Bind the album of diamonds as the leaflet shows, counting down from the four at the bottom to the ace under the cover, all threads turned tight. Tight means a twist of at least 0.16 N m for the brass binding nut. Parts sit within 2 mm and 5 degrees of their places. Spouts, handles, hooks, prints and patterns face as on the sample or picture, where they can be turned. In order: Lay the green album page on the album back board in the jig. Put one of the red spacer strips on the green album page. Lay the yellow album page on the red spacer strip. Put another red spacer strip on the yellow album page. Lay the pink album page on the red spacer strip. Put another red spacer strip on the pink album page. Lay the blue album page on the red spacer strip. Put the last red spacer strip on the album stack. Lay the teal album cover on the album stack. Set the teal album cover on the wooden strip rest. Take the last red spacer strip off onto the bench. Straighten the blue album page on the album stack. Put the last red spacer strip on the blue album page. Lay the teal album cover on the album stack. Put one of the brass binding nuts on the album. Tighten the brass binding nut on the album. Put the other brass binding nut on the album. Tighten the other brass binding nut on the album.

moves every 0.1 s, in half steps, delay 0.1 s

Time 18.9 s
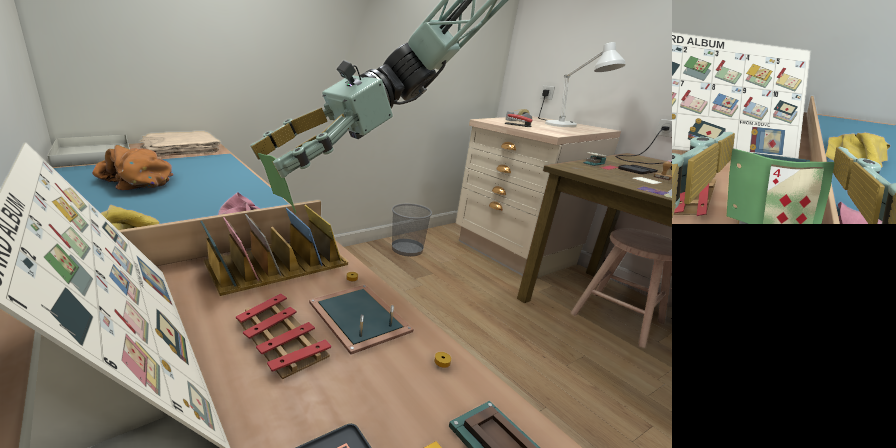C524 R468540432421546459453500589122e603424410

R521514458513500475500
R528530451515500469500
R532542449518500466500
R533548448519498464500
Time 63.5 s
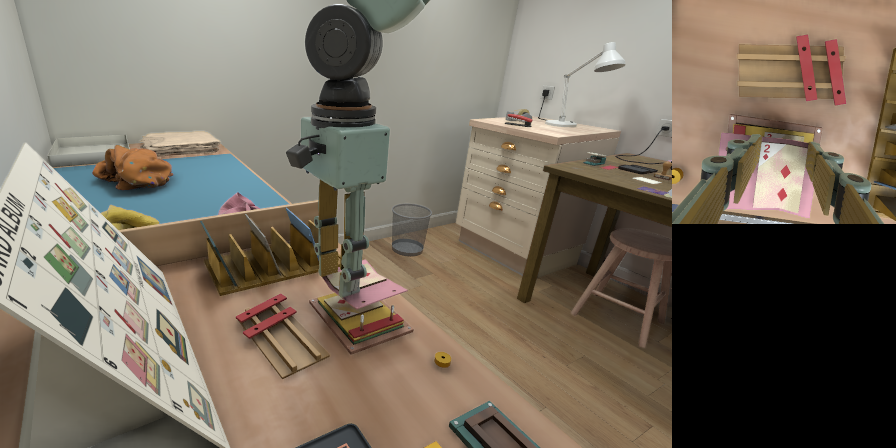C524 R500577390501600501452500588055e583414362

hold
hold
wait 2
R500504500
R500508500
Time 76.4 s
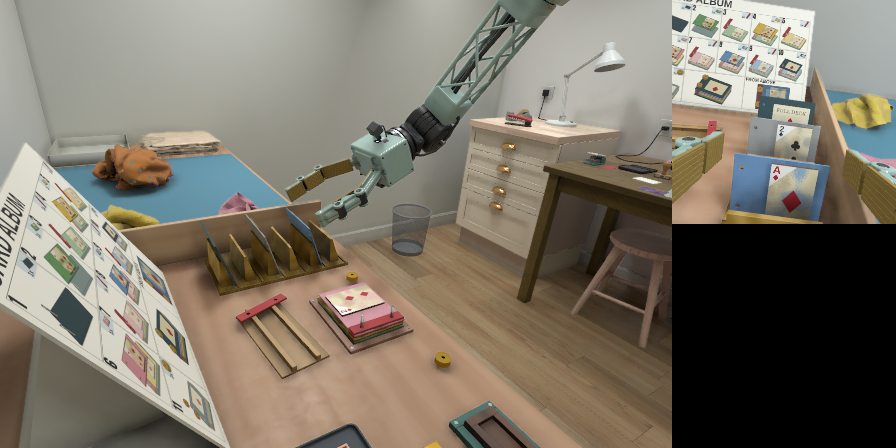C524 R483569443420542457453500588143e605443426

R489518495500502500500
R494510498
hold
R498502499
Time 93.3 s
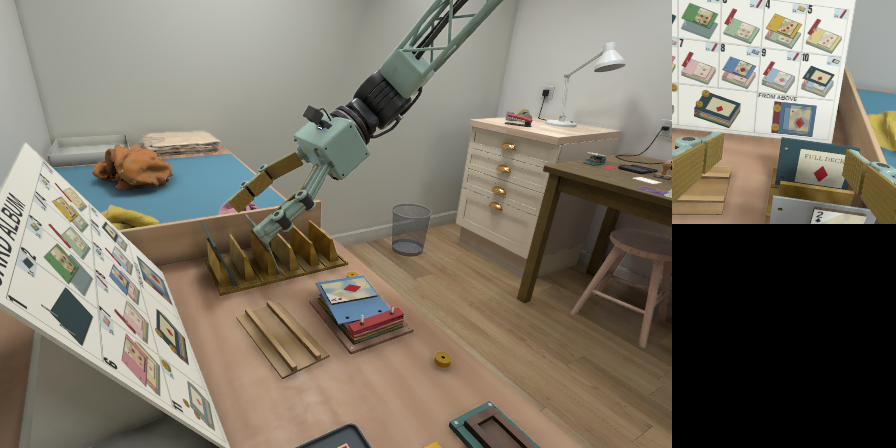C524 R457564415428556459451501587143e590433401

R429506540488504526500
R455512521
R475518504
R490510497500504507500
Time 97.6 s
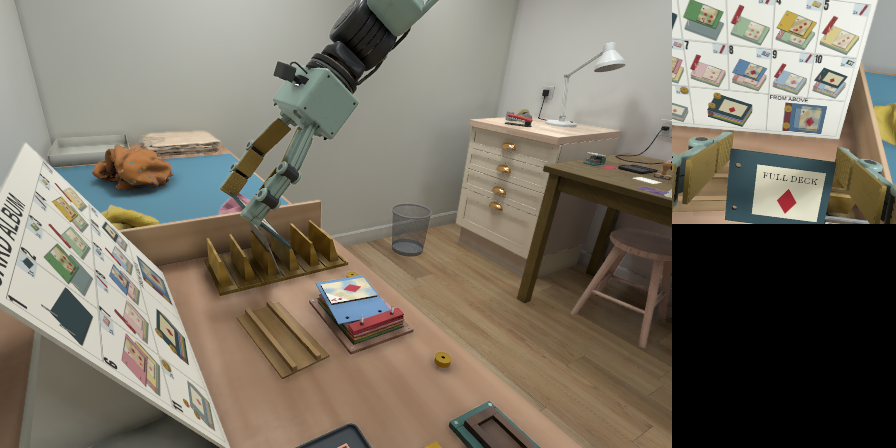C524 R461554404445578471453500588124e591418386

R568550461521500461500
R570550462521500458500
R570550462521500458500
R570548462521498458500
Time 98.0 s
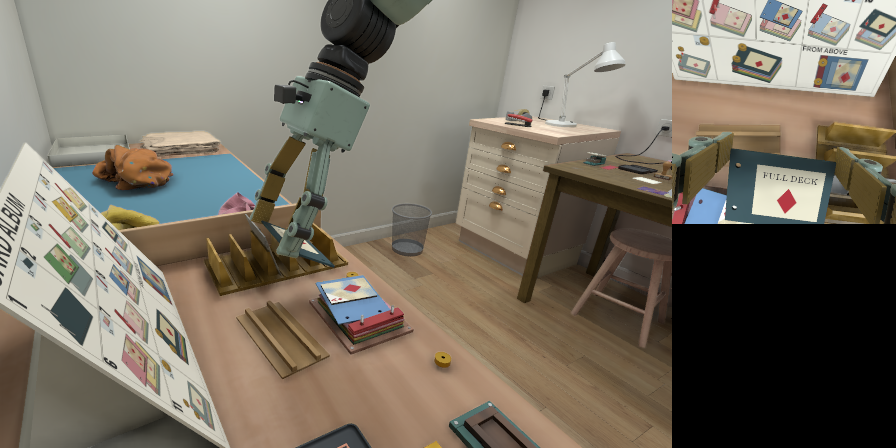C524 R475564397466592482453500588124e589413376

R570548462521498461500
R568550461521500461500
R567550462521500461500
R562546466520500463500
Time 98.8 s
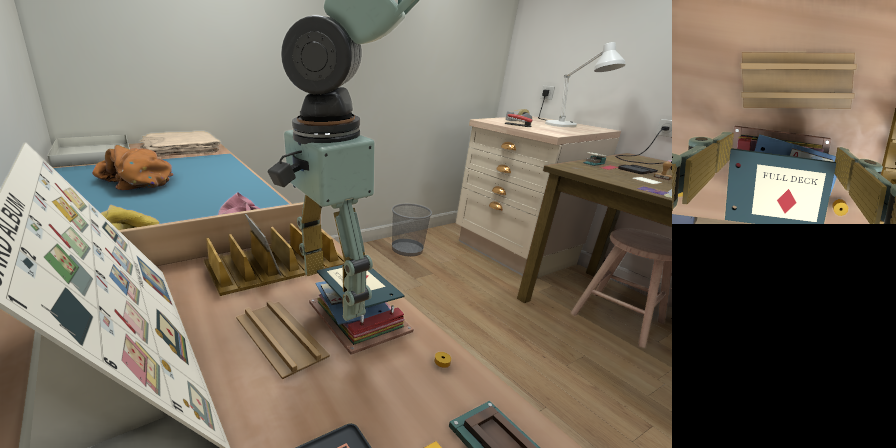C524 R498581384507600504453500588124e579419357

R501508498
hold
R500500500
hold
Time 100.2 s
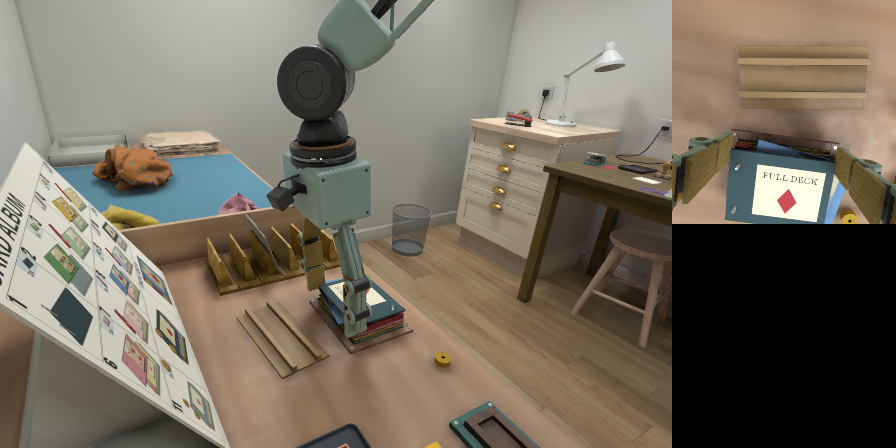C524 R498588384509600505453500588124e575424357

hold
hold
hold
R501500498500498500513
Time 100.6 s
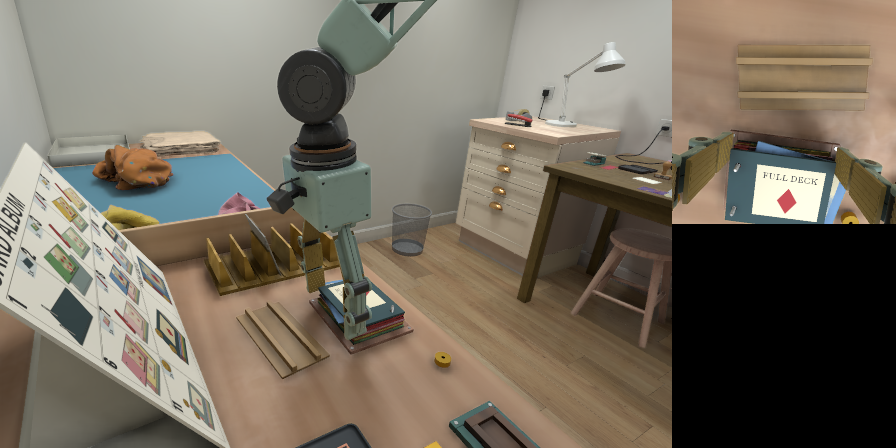C524 R498588384509600505453500588124e575425357

hold
R500500500500500500500
hold
hold
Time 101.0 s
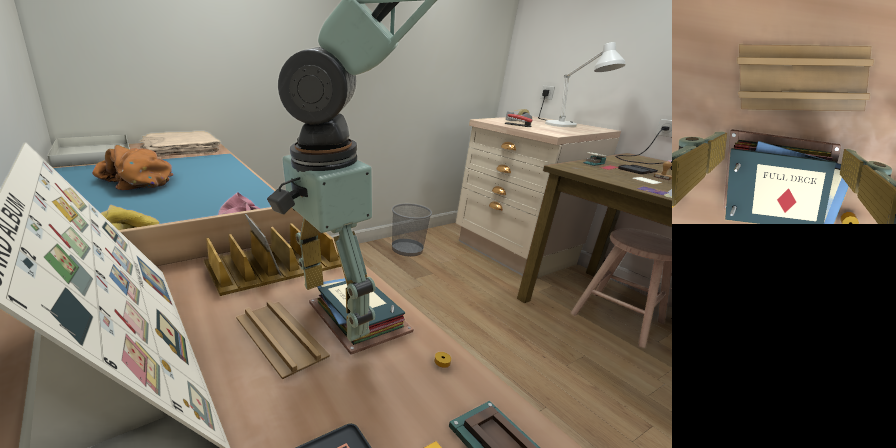C524 R498588384509600505453500588138e575425357

hold
R498500499
R497502498
hold
R497502498500498500500
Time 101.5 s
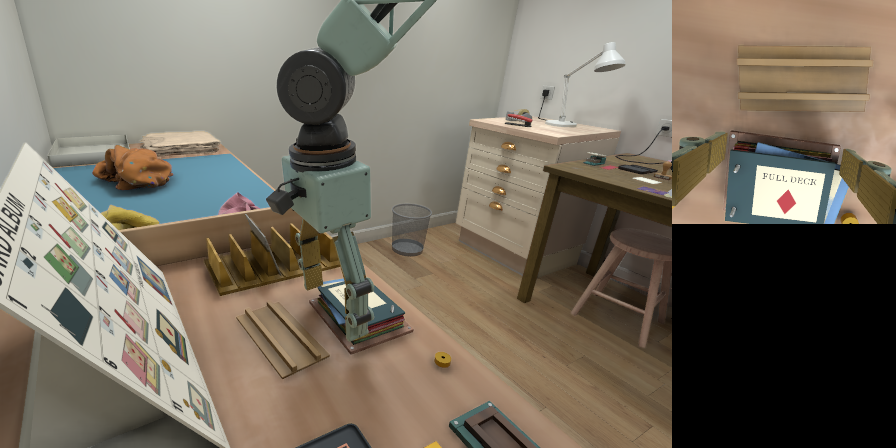C524 R498589384509600505453500588137e575425357

R498500499500498500483
hold
hold
hold
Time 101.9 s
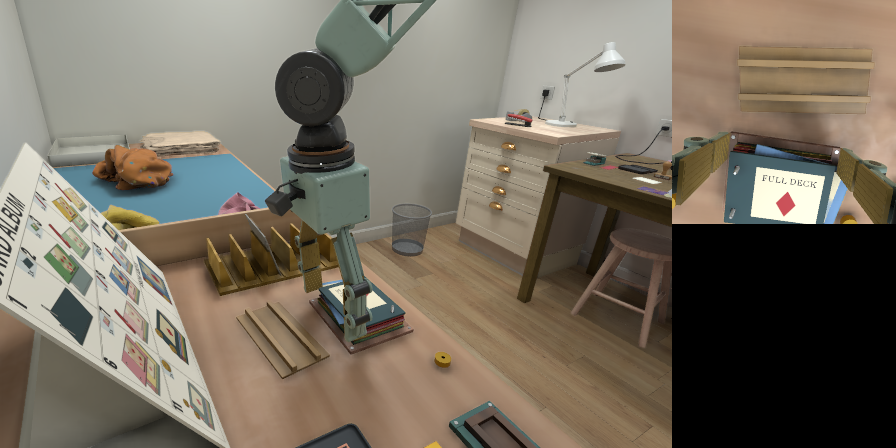C524 R497589383509599505452500588126e575426357

hold
hold
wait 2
R500498500
R500492500
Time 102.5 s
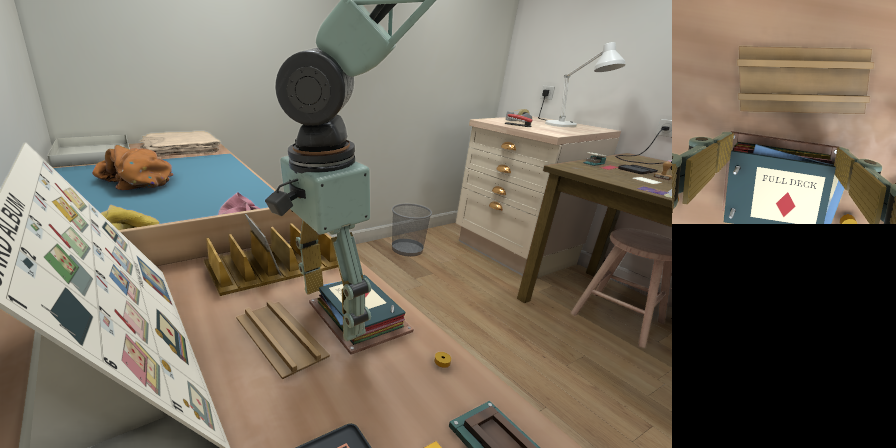C524 R497589383509599505452500588124e575425357

R500486500
R500480500
R500476500
R498472499
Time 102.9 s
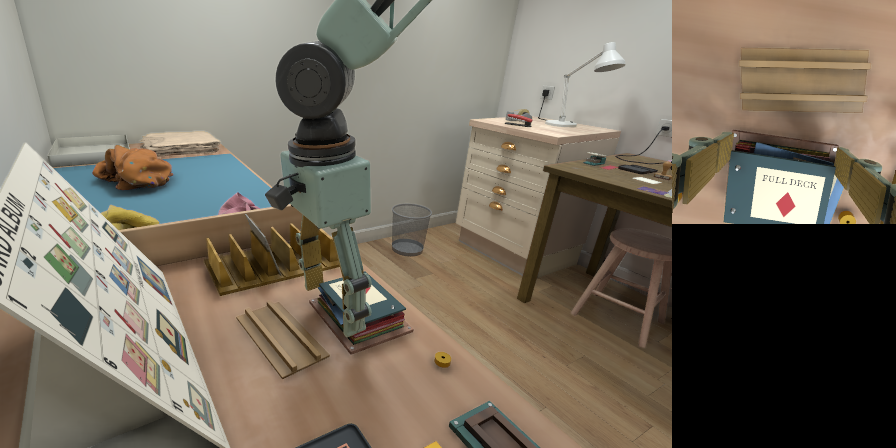C524 R497586383508600505452500588124e576424357

R486472492
R469478485501498498500
R446492476501494498500
R431508469501492498500
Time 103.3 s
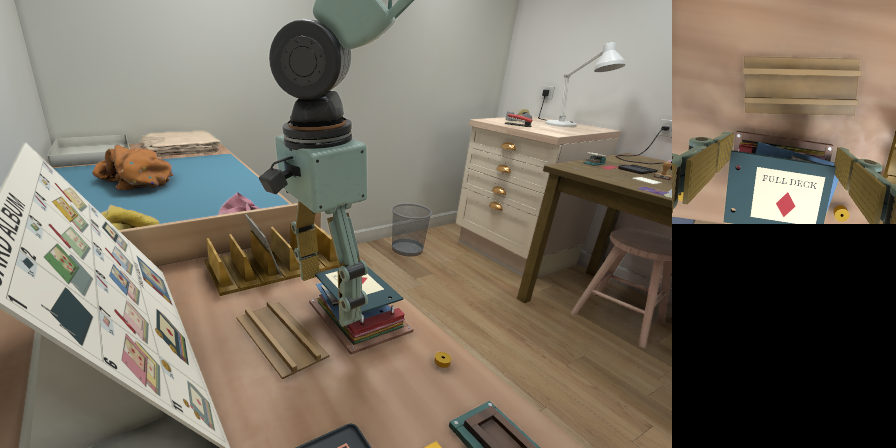C524 R495581382509600505452500588124e576422355

R421516462500492500500
R419516461500492503500
R423516463500492503500
R429518468500492503500
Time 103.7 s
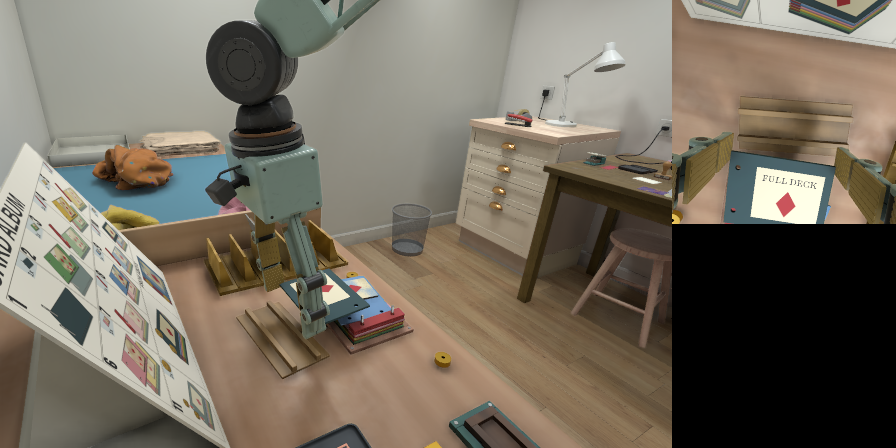C524 R480582375511599506447501585124e568435350

R443524473500494503500
R457526481499496504500
R471530489499496504500
R485532494
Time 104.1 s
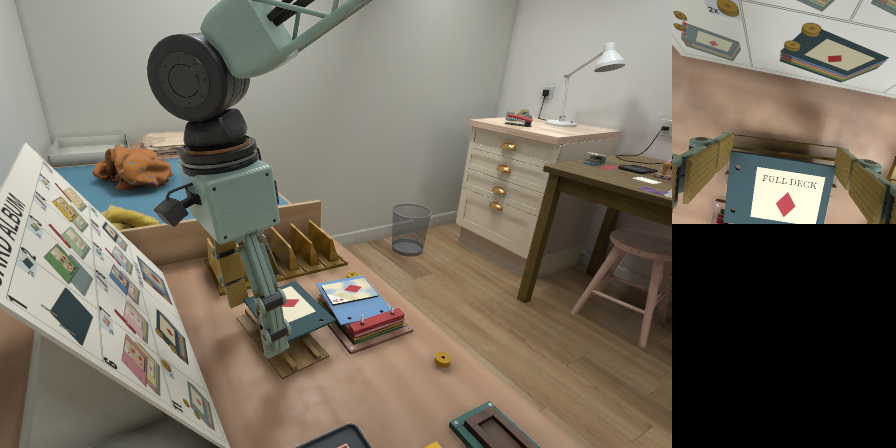C524 R468587369510599506443501582124e562448346

R495530496
R498524499
R500516500
R500510500
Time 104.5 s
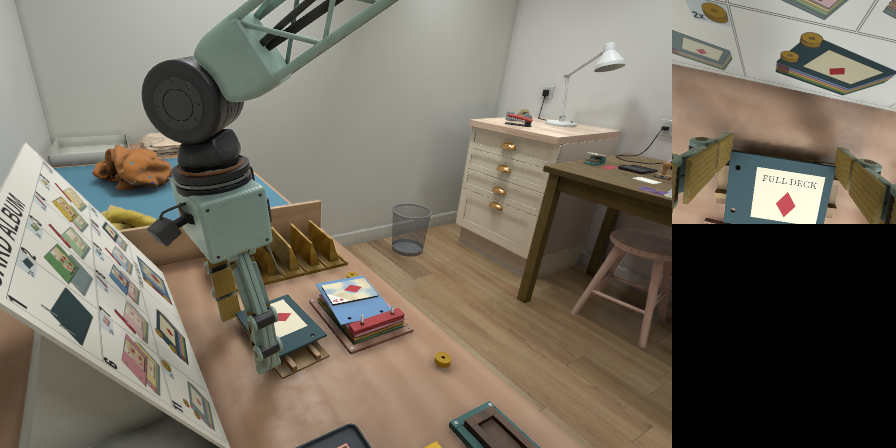C524 R466592368509599506442500582124e560452346

hold
hold
R500502500502500501513
hold
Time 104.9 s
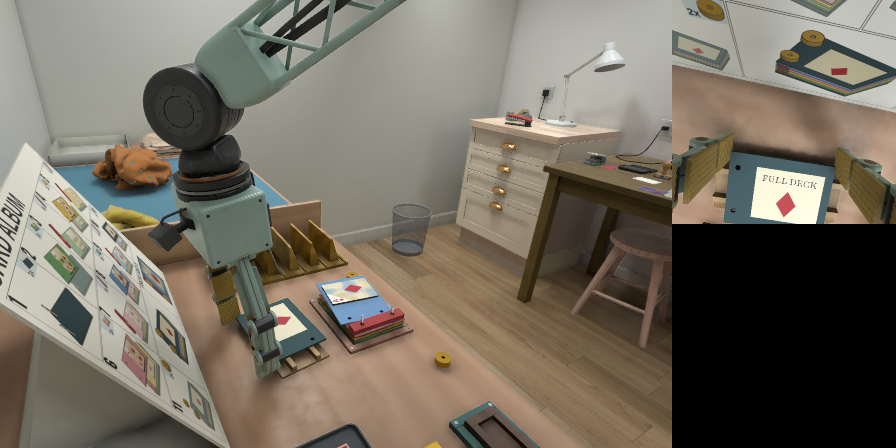C524 R466594368509599506442501582124e560453346

hold
hold
R500498500
hold
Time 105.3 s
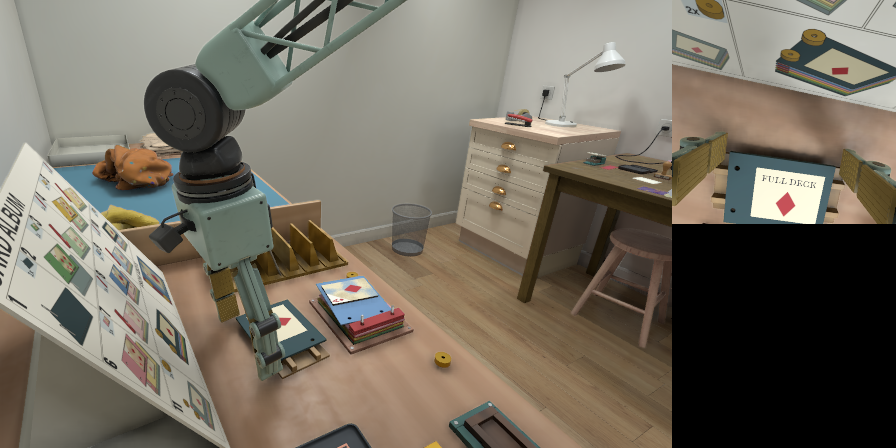C524 R466594368509599506442500582137e560453346

hold
hold
R500484500
R502464501
R509444501
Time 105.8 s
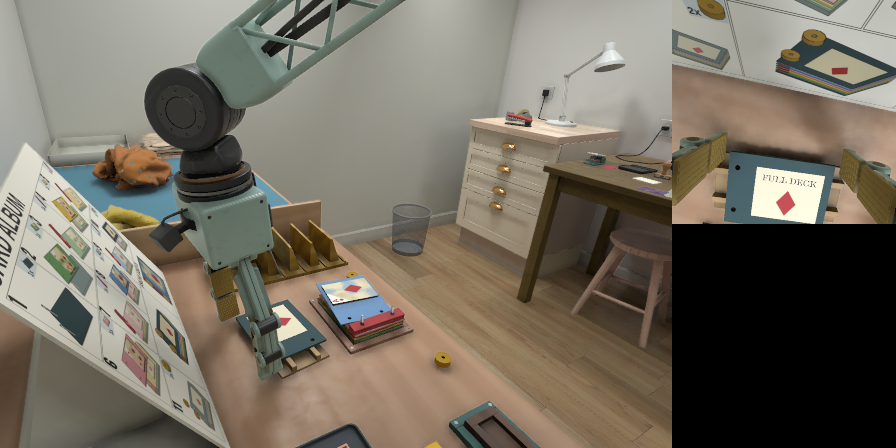C524 R466593368509599507442500582137e561452346

R521440505497502500460
R545448510497504500460
R565462515498506503460
R587480516498506503500
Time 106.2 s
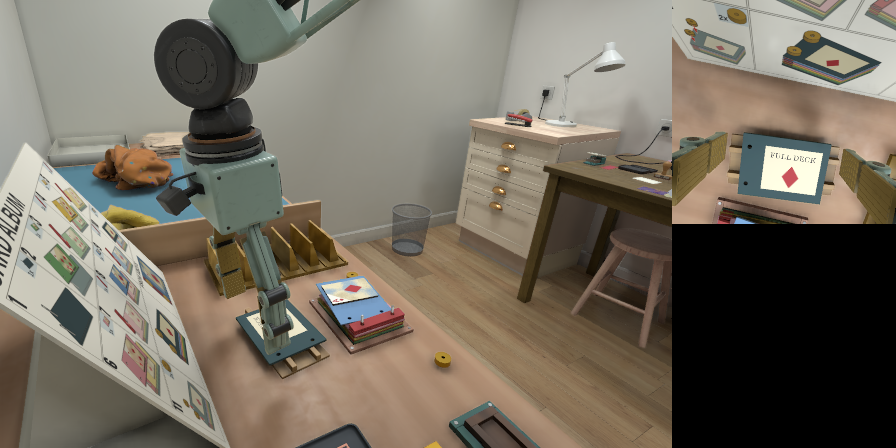C524 R470582369507600506443499582137e565440347

R597488519496506502460
R604494521494506501460
R604496521494508501460
R604494521496508502460
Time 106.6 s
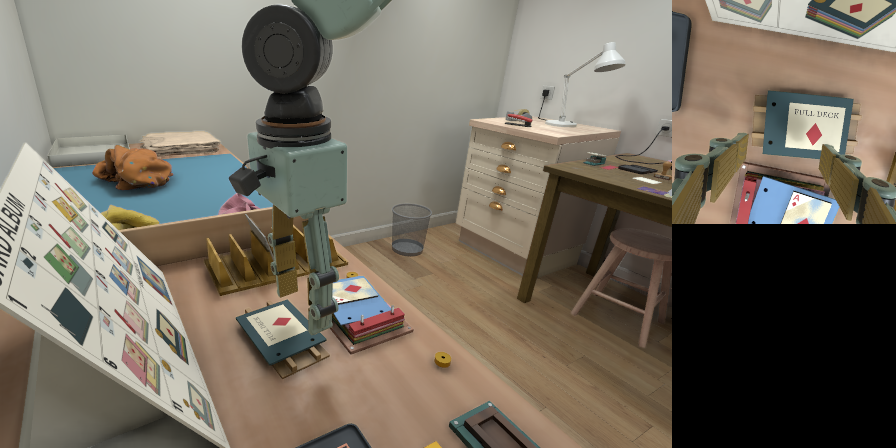C524 R489579373503600504447499585083e576421350

R601496521496508502460
R595498519496506499470
R581502517497506498500
R549510511
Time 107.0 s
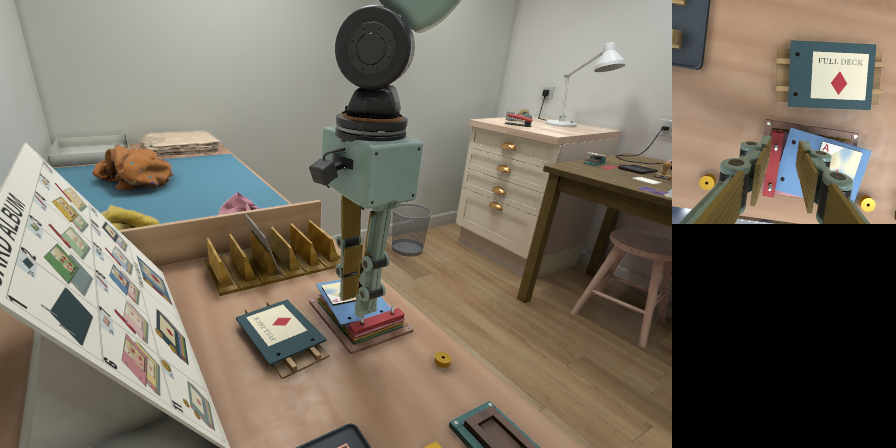C524 R510578377499600501451499587026e587407355

R521516505
R503516502498500496500
hold
hold
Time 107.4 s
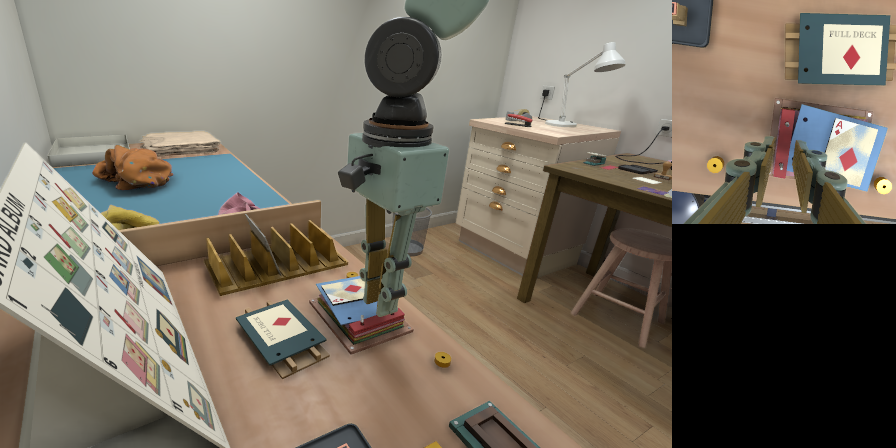C524 R516581379500600500453500588025e589405357

hold
R498500499
hold
hold
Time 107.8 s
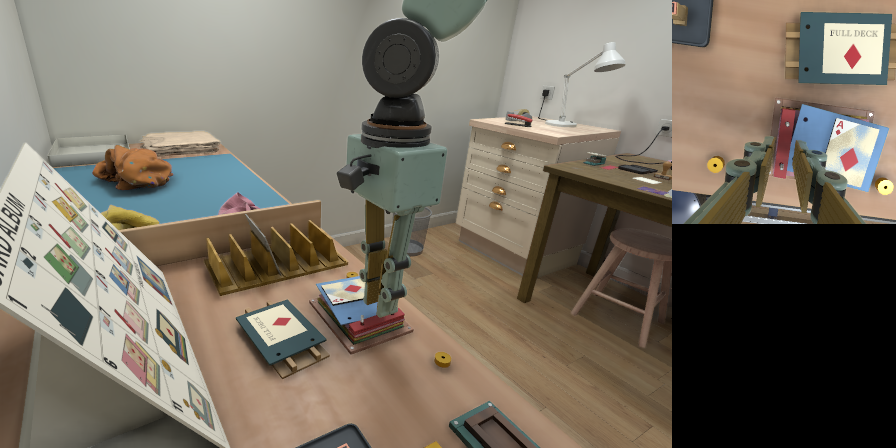C524 R516581379500600500453501588025e588406358

hold
R498500499
hold
hold
hold
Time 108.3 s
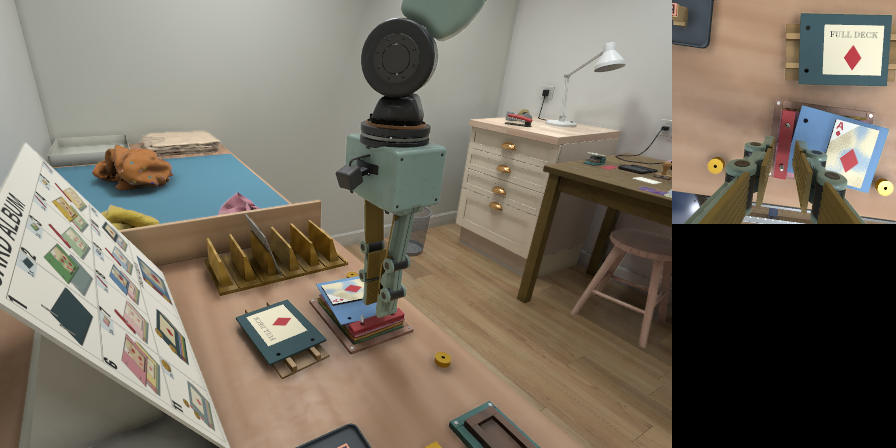C524 R516581379500600500453501588025e588406357

R500504500
R500508500
R502516501
R502520501
R500522500
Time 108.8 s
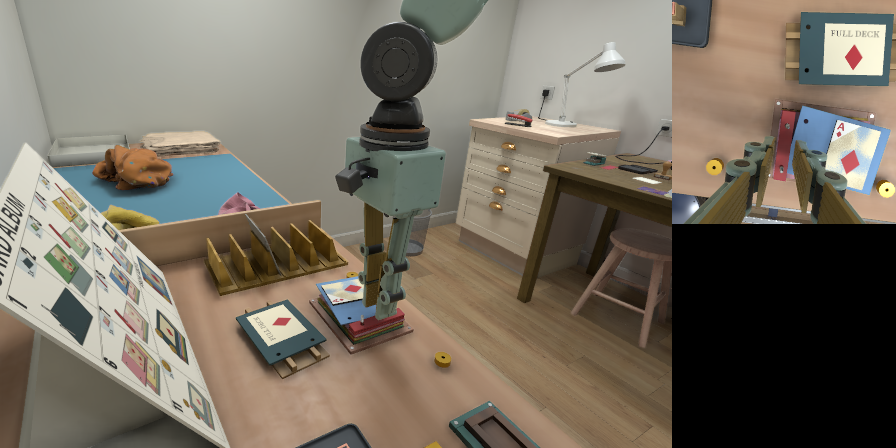C524 R516582379500600500453501588025e588407358

R500520500502500501500
R500514500
R500508500
R500504500
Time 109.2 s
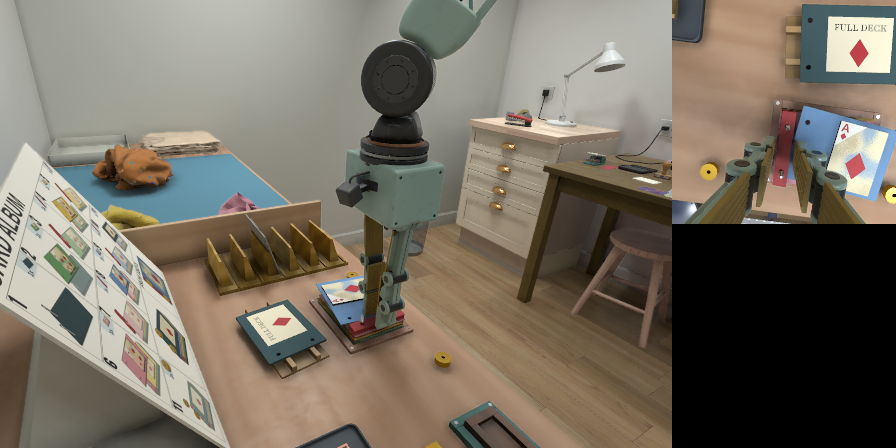C524 R516586379500600500453500588025e586409358

hold
R500500500500500500489
hold
hold
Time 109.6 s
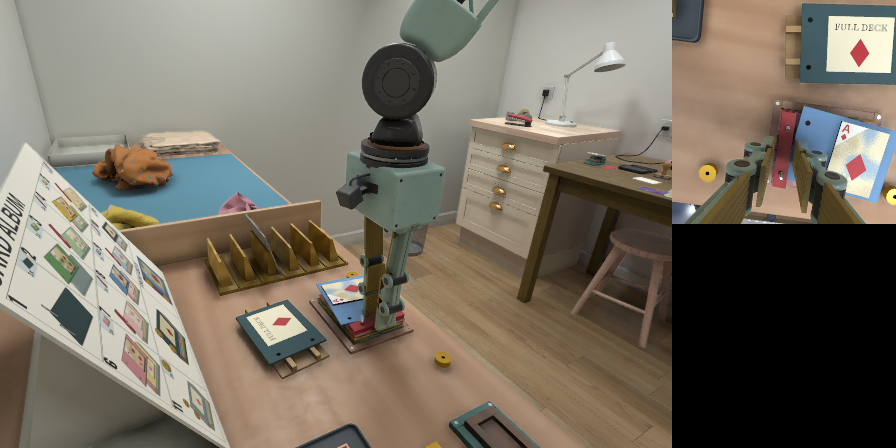C524 R516587379500600500453500588025e586409358

hold
R501502498500500500497
hold
hold
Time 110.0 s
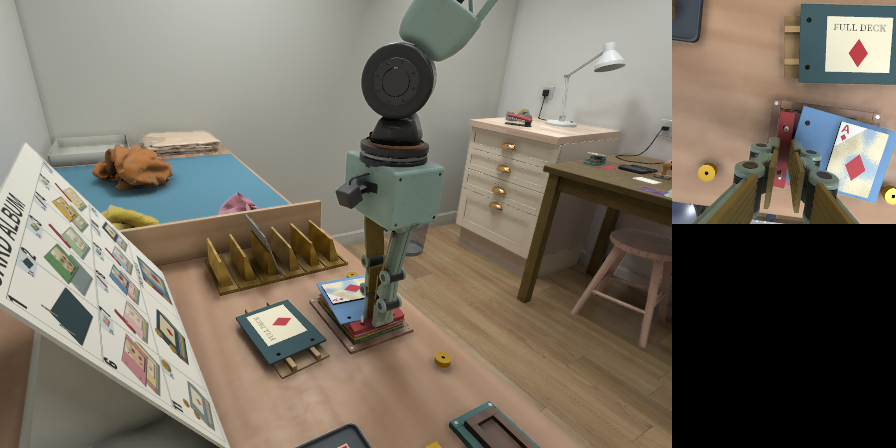C524 R516587379500600500453499588011e586409358

hold
R502500497498500499515
hold
hold
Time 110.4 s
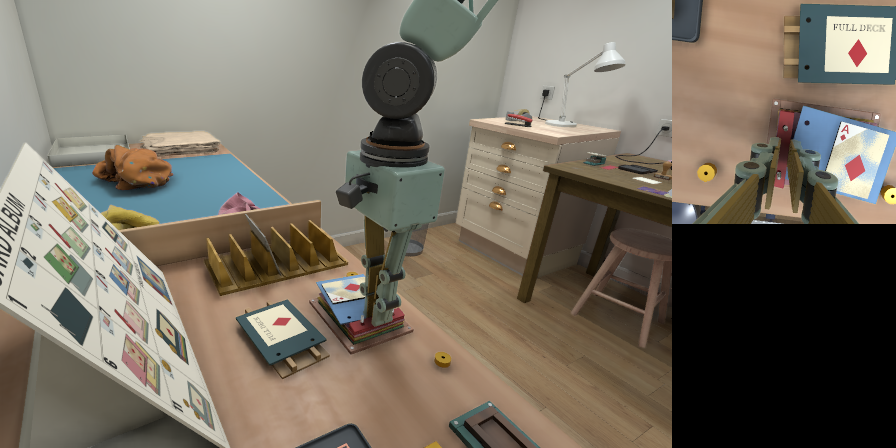C524 R516587379500600500453499588011e586409358

hold
hold
hold
hold
R500500500504500501500
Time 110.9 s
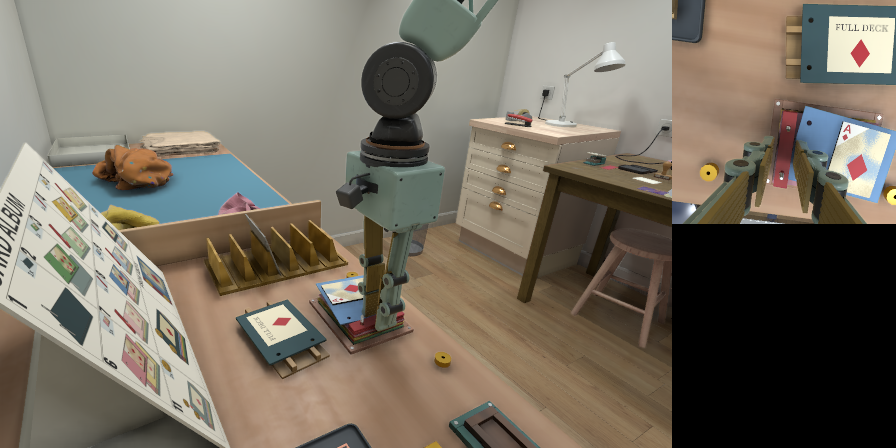C524 R516587379500600500453500588026e586409358

R500500500509500504500
R502500497514500508500
R502500497517500510500
R501502496522500511500
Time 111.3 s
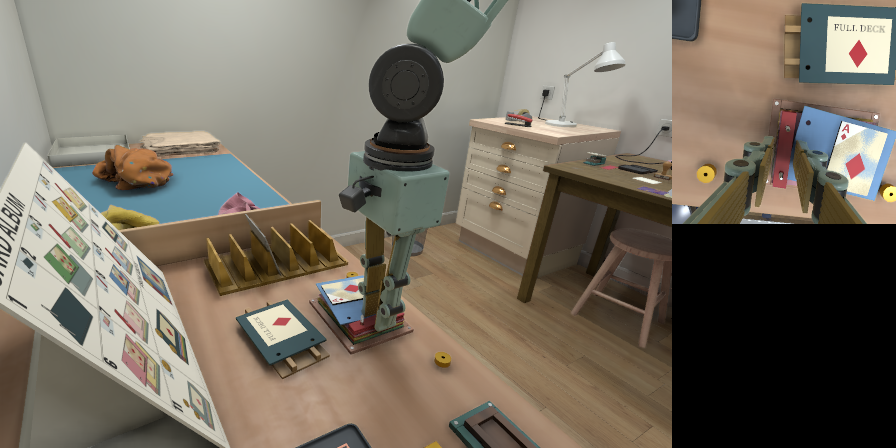C524 R516587379497600505453494588026e586408356

R499502494522500511500
R501502496517500507500
R501500496511500505500
R500500497508500503500
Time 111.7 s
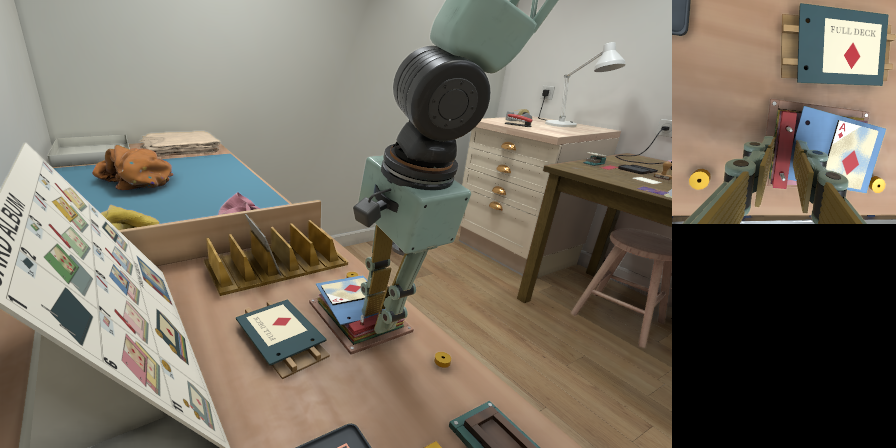C524 R517587378490598518454480586026e587405349

R500500500
hold
hold
hold
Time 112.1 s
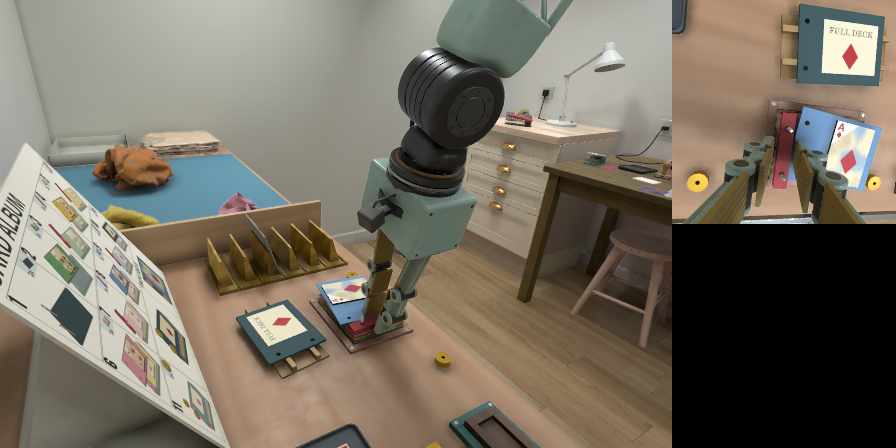C524 R516587378489597521454476586026e586405347

hold
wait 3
R502500501495500496500
R500500503491500496500
R499500504489500495500
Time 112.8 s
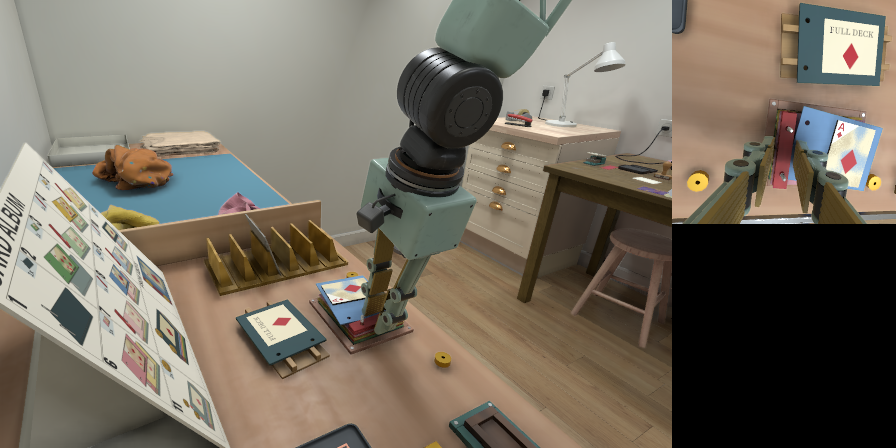C524 R517587377490597520454477586026e586405347

R499502502489500495500
R497500500
hold
hold
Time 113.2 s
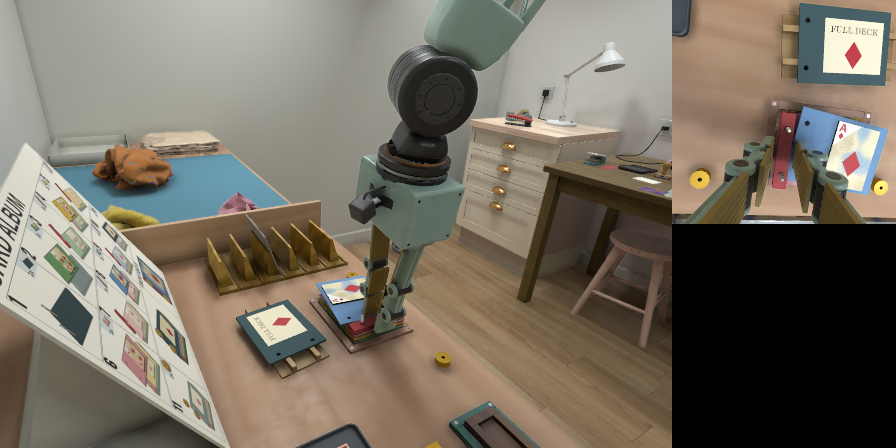C524 R516587378493599514453484587026e586406351

R500500500500500500487
hold
hold
hold
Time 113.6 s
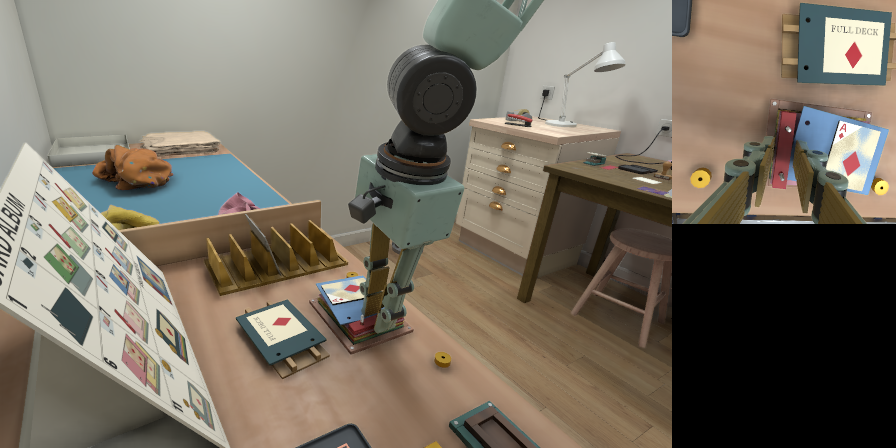C524 R516587378493599514453485587025e586406351

hold
hold
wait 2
R502500501495500496500
R500498503491500496500
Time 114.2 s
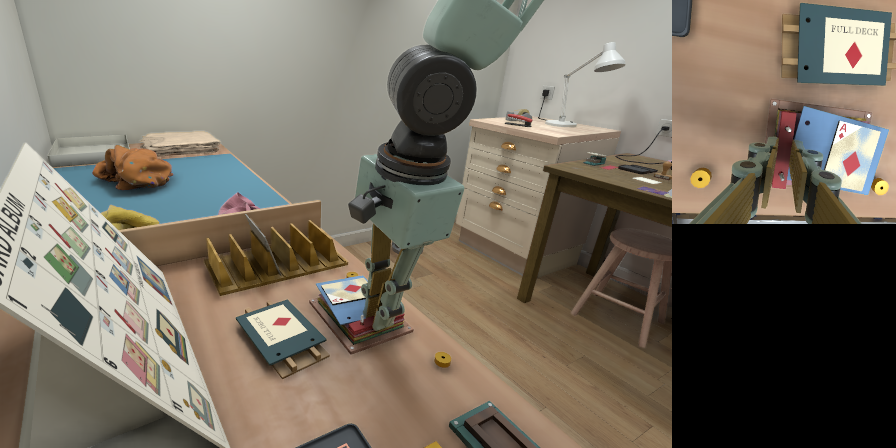C524 R516587378493599514453485587016e586406351

R498494503483500493500
R498488503480500490500
R498482503483500493500
R499478502489500495500
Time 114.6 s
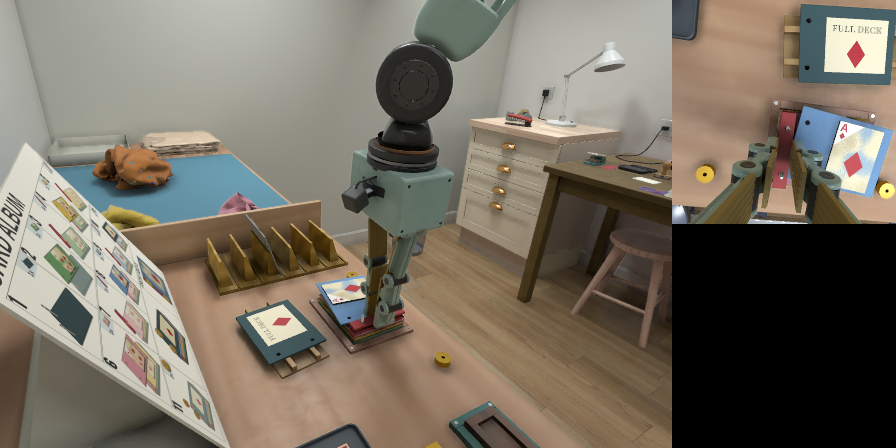C524 R516586379498600505453495588016e586407355

R500470500
R500468497
R501472481
R501484464
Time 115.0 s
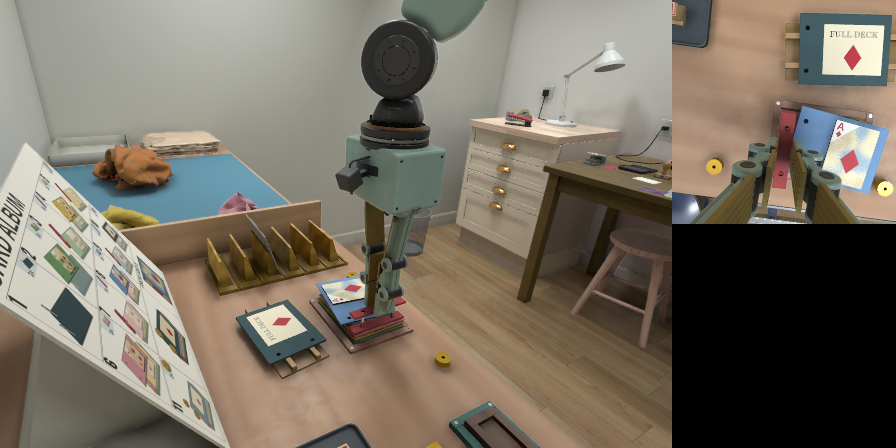C524 R516580378500600500453500588016e589404356

R504498444
R507510433
R505518435
R503524448
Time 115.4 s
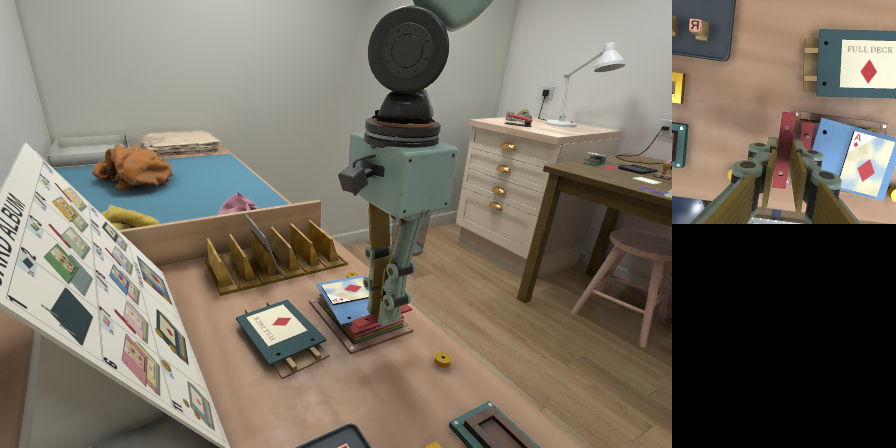C524 R517579368500600501453499588016e589403350

R503532465
R501540481
R500544493
R500544500
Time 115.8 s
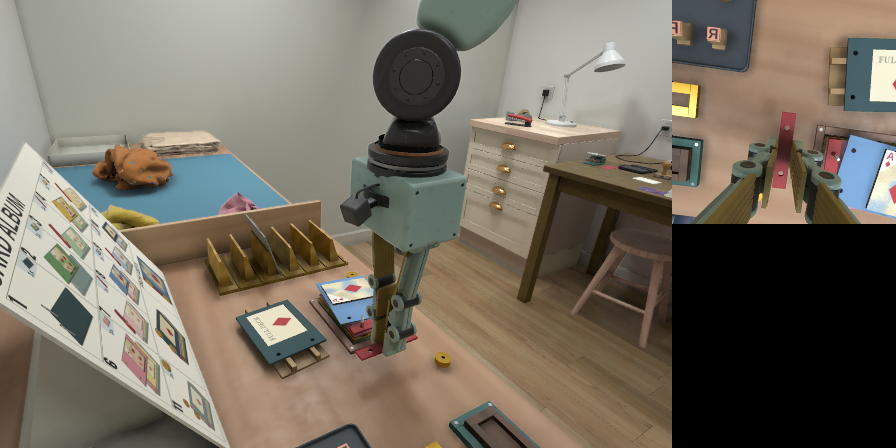C524 R517585360501600501453500588016e585406346

R500536500
R500524500
R500514500
R500510500
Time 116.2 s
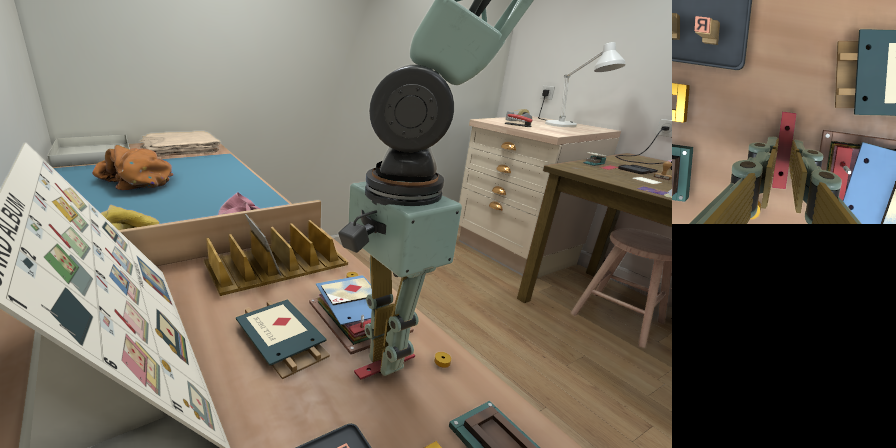C524 R517593360501600500453500588016e582411347

hold
hold
R500502500500500500510
R500502500500500500509
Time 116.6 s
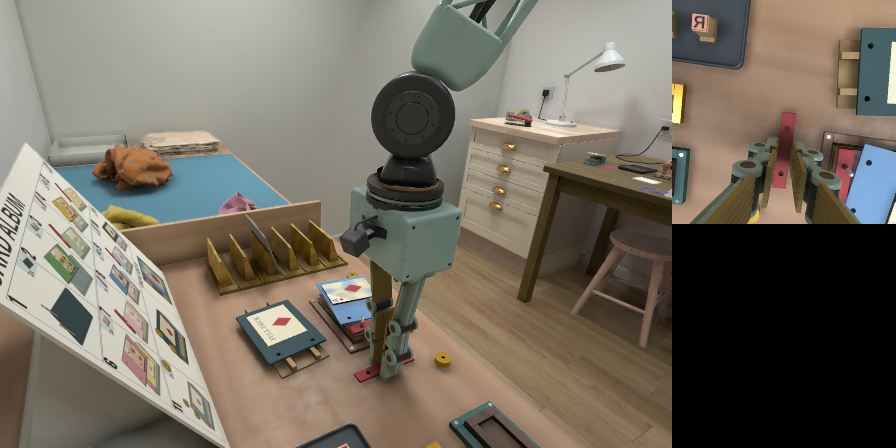C524 R517594360500600500453500588016e581411347

hold
hold
hold
hold
R500490500
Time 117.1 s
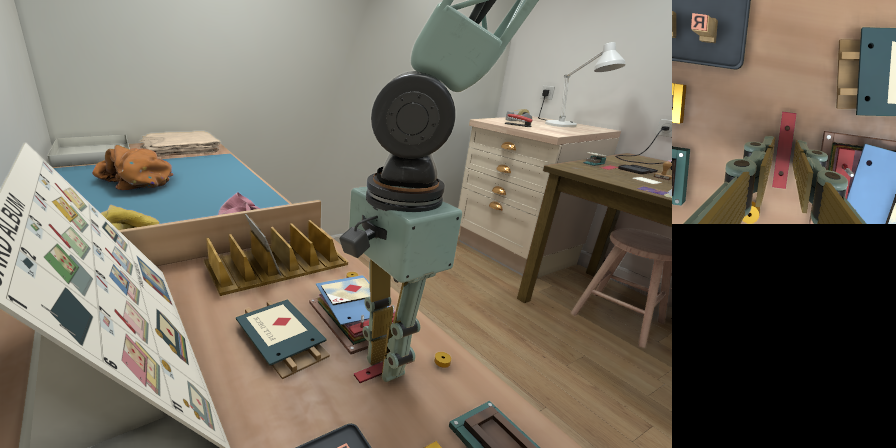C524 R517594360500600500453500588025e581411347

R500476500
R500450500
R499432502
R496426509
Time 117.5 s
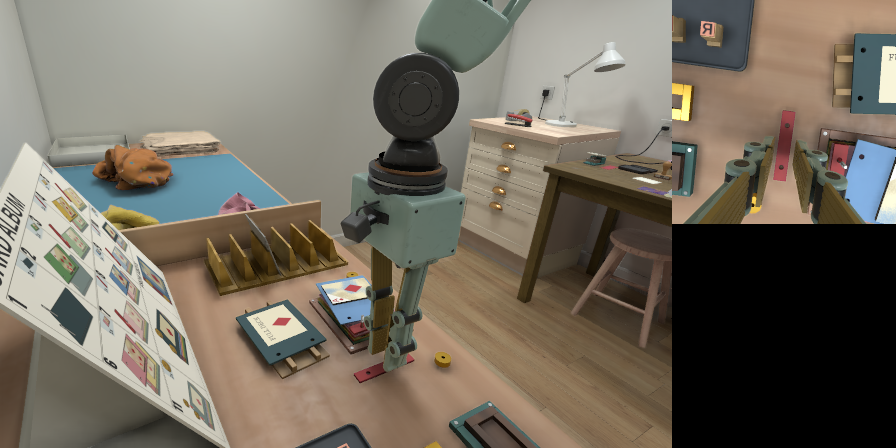C524 R517587360500600500453500588025e584408347

R493434520498502499540
R485450534498504499540
R482462549501506498540
R475480566501506498537
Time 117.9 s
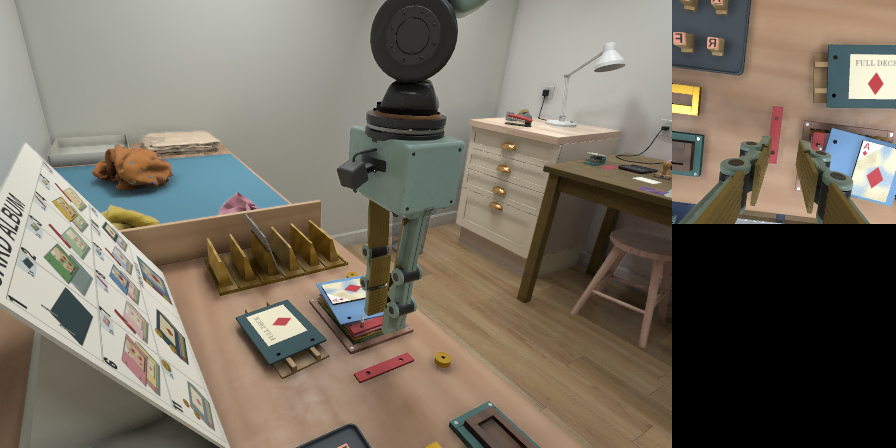C524 R515575365500600500454500589040e590400348

R468494578500508500500
R464508590500510500500
R463514595500510500500
R462518596502510501500
